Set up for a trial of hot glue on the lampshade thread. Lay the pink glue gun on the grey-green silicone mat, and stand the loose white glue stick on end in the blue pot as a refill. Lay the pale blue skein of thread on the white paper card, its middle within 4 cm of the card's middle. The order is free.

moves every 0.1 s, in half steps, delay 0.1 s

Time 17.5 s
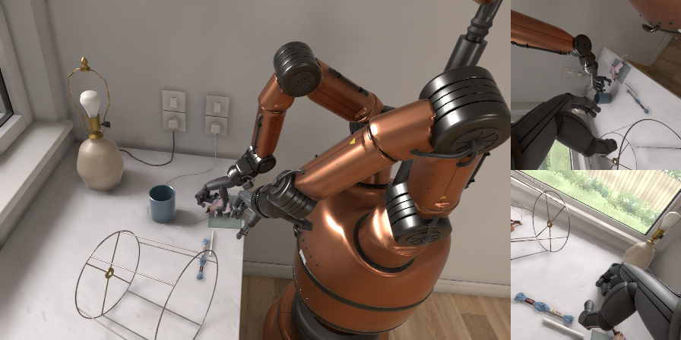C538 R492702446488591461402494516017t514519591i514560591m506537562r492534555e535587452 L509656395459590489520497402050t512492604i520430606m506429606r491466555e577556359

R501586450510482499500e484584444 L498444409500482500500
R500576465507488499500 L497444411499482499500
R498556480 L497446414499482499500
R499532493 L498456429500486500500
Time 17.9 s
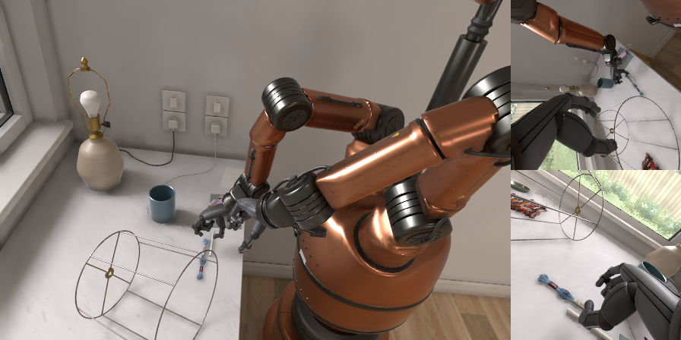C538 R492719436493594466400494504017t514519591i514560591m506537562r492534555e531603441 L509644375461590483533497406050t512492604i520430606m506429606r491466555e591553358

R500512497 L499468449500490500500
L500482470500494500500
L499492487
hold
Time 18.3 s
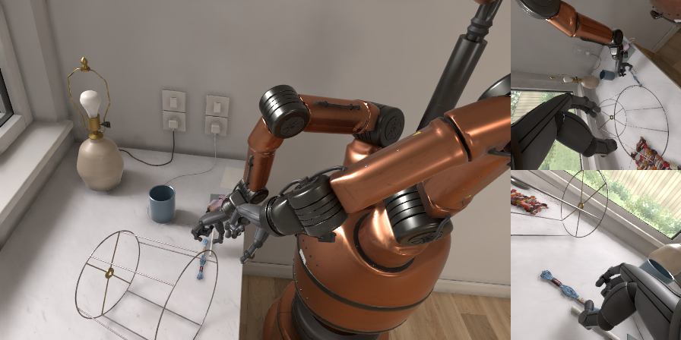C538 R492722435493594466400494504017t514519591i514560591m506537562r492534555e530608440 L509638365462591481539497408050t512492604i520430606m506429606r491466555e597553358

hold
L501500501
hold
R500500500
R499508490
R498516480
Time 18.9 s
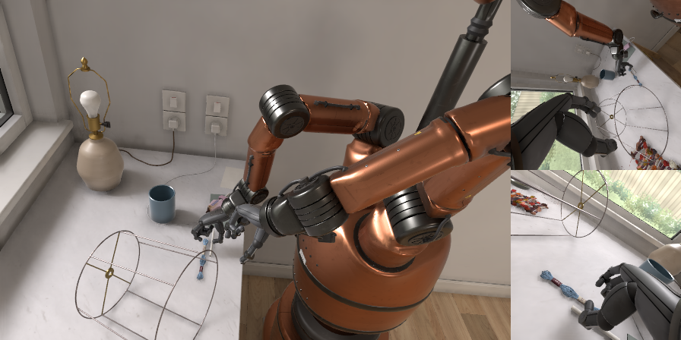C538 R492722435493594466400494504017t514519591i514560591m506537562r492534555e530608440 L509638365462590481539497408050t512492604i520430606m506429606r491466555e597553358

R494528467501502501500 L500500500
R493538460
R496542466500502500500
R497538479
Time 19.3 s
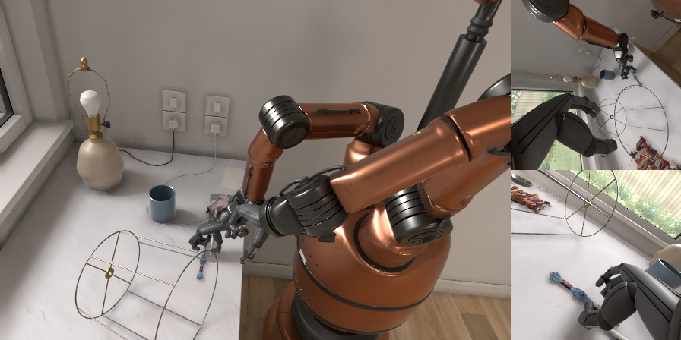C538 R491728429492594466400494505017t514519591i514560591m506537562r492534555e531613435 L509638365462590481539497408050t512492604i520430606m506429606r491466555e597553358

R499530490
R500520497
R500512500
hold
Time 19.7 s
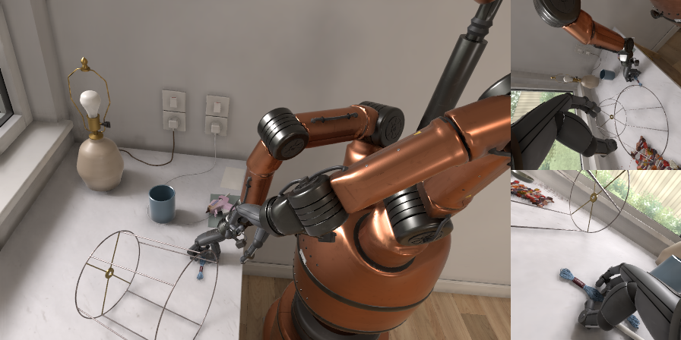C538 R491734426492594466400494505016t515520589i514560591m506537562r492534555e531619434 L509638365462590481539497408050t512492604i520430606m506429606r491466555e597553358

Rt499498502
hold
Rt499503502i500496500
R501506499e505508490
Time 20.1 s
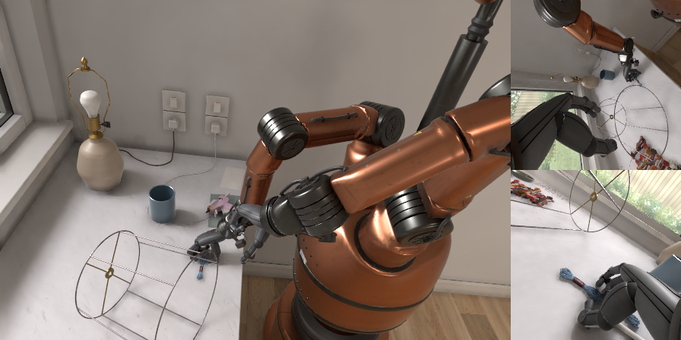C538 R490734426493594466400494505016t515519589i514560591m506537562r492534555e531619434 L509638365462590481539497408050t512492604i520430606m506429606r491466555e597553358

R501502499i501496501
Rt500503501i501496500
Rt500503501i500495500
Ri500495500
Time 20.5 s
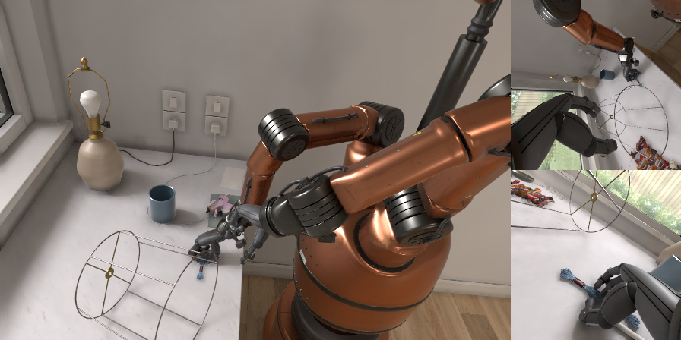C538 R491734426493594466400494505010t515522590i515554592m506537562r492534555e531619433 L509638365462590481539497408050t512492604i520430606m506429606r491466555e597553358

Rt499497501i500495500
Ri500495500
Ri500495500
Ri501495500
